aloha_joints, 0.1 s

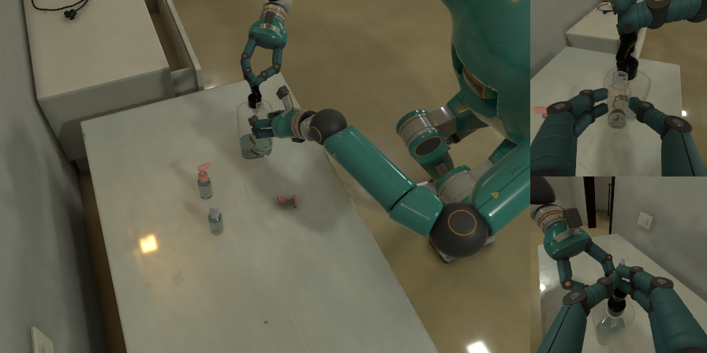R joints 54 80 -9 115 103 -32 52, 618 -183 680, 54 76 -36, 84 -52 17, 0, tips 0 -4 145, 12 4 146, -12 6 146. L joints 107 45 -63 97 70 -40 88, 617 -127 601, 27 -76 -59, -96 -28 -9, 25, tips 0 21 145, 12 -21 146, -12 -21 146. Torso joints 133. Camera 886 600 1455, -20 -55 -81, -94 35 0
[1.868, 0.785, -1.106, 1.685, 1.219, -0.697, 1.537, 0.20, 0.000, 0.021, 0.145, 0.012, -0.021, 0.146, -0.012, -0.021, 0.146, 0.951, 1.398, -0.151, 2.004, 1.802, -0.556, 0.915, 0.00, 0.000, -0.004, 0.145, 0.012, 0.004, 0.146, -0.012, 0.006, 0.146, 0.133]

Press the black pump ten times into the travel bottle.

[1.868, 0.786, -1.106, 1.686, 1.219, -0.697, 1.537, 0.08, 0.000, 0.007, 0.140, 0.012, -0.009, 0.142, -0.012, -0.010, 0.143, 0.959, 1.408, -0.147, 2.006, 1.807, -0.568, 0.930, 0.00, 0.000, -0.002, 0.144, 0.012, 0.002, 0.145, -0.012, 0.002, 0.145, 0.133]
